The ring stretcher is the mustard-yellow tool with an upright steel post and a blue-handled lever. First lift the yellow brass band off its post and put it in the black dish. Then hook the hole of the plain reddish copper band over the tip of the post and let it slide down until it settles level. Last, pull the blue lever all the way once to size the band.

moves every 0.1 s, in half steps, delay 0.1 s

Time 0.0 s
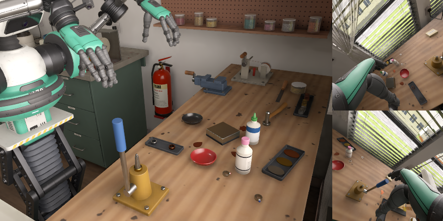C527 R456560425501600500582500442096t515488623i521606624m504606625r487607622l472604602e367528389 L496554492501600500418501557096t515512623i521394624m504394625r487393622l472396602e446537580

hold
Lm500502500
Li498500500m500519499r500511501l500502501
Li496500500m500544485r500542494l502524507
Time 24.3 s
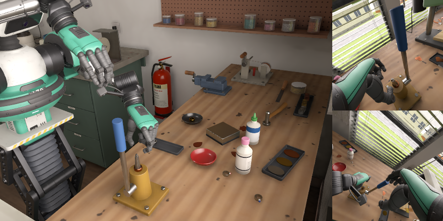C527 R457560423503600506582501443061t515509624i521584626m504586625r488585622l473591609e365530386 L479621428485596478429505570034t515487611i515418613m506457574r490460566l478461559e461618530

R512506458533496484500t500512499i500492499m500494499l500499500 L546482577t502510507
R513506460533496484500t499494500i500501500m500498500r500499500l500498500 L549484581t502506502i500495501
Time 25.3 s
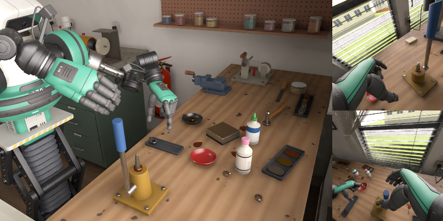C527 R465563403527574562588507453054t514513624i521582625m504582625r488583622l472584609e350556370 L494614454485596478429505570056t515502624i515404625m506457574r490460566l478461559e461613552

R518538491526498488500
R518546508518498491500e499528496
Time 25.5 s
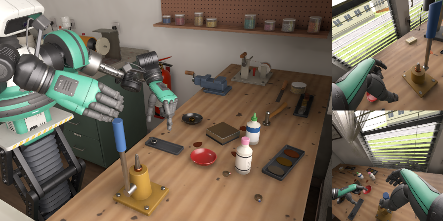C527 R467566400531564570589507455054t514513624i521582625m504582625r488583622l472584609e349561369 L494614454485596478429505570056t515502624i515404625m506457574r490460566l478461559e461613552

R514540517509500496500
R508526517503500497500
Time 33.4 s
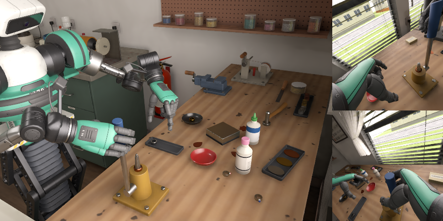C527 R470596411533556576590504457047t515516624i521579625m504578625r485572620l471579610e353605377 L495614454485596478429505570056t515502624i515404625m506457574r490460566l478461559e462612552

R499482494t500497500i500501500m500502500r502508501l502504499
R501478496t500493500i500506500m500507500r501510502l502505500 L503500505
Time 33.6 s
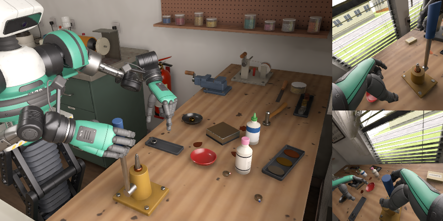C527 R469594409533556576590505457052t515514624i521581625m504580625r485574620l471582609e354604376 L494614453485596478429505570056t515502624i515404625m506457574r490460566l478461559e462612552

R502470491r502512502l501505500
R502454483l501502501
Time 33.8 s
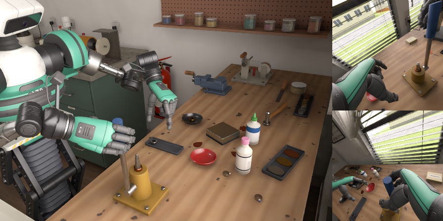C527 R470592409533556576590506456058t515510624i521584625m504584625r486581621l472586609e355603376 L495614454485596478429505570056t515502624i515404625m506457574r490460566l478461559e462612552

R495436472i500501500l501501500 L497500495
R492420467l500502500
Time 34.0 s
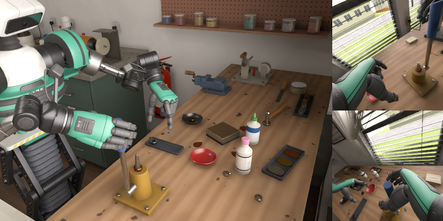C527 R470586407533556576590506456064t515508624i521587625m504587625r487587622l473588610e356601375 L495614454485596478429505570056t515502624i515404625m506457574r490460566l478461559e462612552

R491418463 L498498500
R491426463
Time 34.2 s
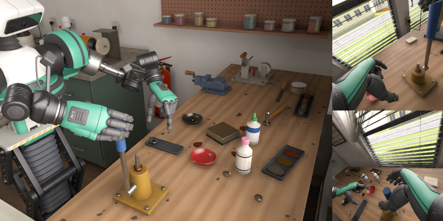C527 R469577403533556576590506456065t515507624i521587625m504587625r487587622l473587610e358597374 L494614454485596478429505570056t515502624i515404625m506457574r490460566l478461559e462612552

R490444467
R492464475
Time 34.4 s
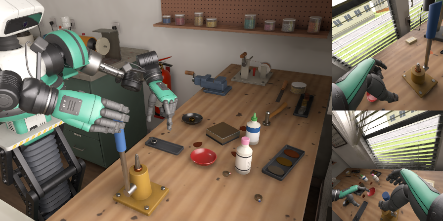C527 R468570399533556576590506456065t515507624i521587625m504587625r487587622l473589609e360593373 L494614454485596478429505570056t515502624i515404625m506457574r490460566l478461559e462612552

R494480483
R496492491
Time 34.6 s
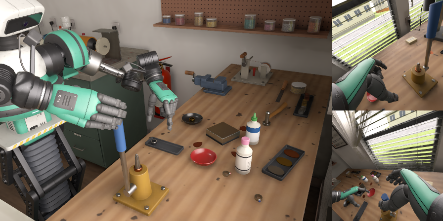C527 R467567397533556576590506456065t515507624i521587625m504587625r487587622l472589609e360591373 L495614454485596478429505570056t515502624i515404625m506457574r490460566l478461559e462612552

hold
hold
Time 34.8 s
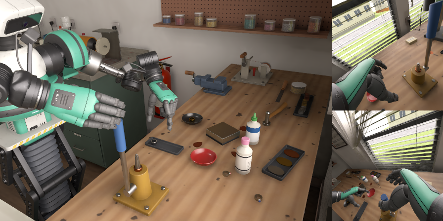C527 R467566396533556576590506456065t515507624i521587625m504587625r487587622l472589609e360590373 L495614454485596478429505570056t515502624i515404625m506457574r490460566l478461559e462612552

L500500500
hold
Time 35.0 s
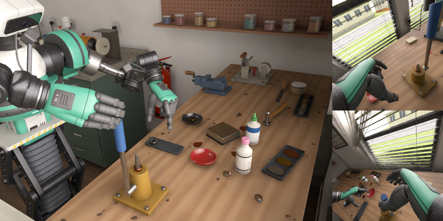C527 R467566396533556576590506456065t515507624i521587625m504587625r487587622l472589609e360590373 L495614454485596478429505570056t515502624i515404625m506457574r490460566l478461559e462612552

hold
hold
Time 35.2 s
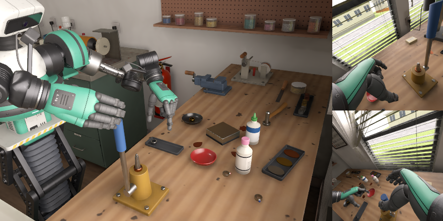C527 R467566396533556576590506456065t515507624i521587625m504587625r487587622l472589609e360590373 L495614454485596478429505570056t515502624i515404625m506457574r490460566l478461559e462612552

hold
hold
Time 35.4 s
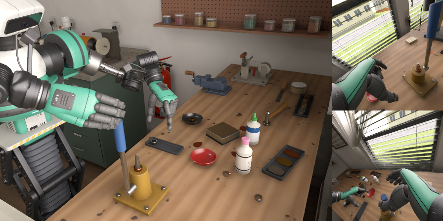C527 R467566396533556576590506456065t515507624i521587625m504587625r487587622l472589609e360590373 L495614454485596478429505570056t515502624i515404625m506457574r490460566l478461559e462612552

hold
hold
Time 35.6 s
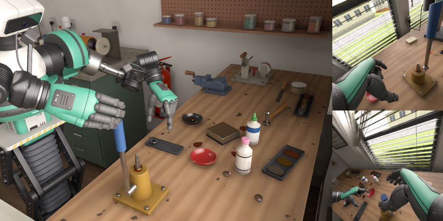C527 R467566396533556576590506456065t515507624i521587625m504587625r487587622l472589609e360590373 L495614454485596478429505570056t515502624i515404625m506457574r490460566l478461559e462612552

hold
hold
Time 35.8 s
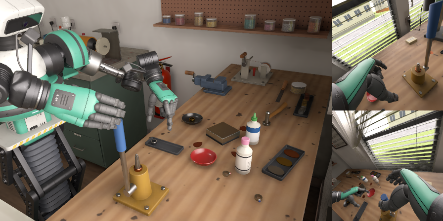C527 R467566396533556576590506456065t515507624i521587625m504587625r487587622l472589609e360590373 L495614454485596478429505570056t515502624i515404625m506457574r490460566l478461559e462612552

hold
hold
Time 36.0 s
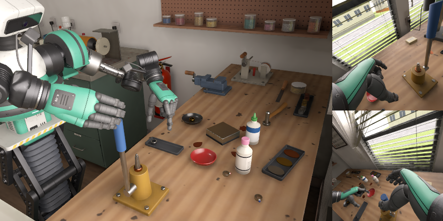C527 R467566396533556576590506456065t515507624i521587625m504587625r487587622l472589609e360590373 L495614454485596478429505570056t515502624i515404625m506457574r490460566l478461559e462612552

hold
hold
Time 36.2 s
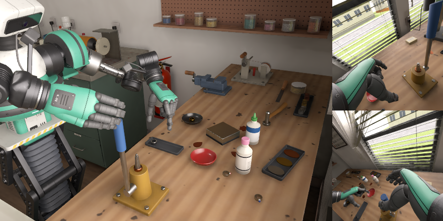C527 R467566396533556576590506456065t515507624i521587625m504587625r487587622l472589609e360590373 L495614454485596478429505570056t515502624i515404625m506457574r490460566l478461559e462612552

done
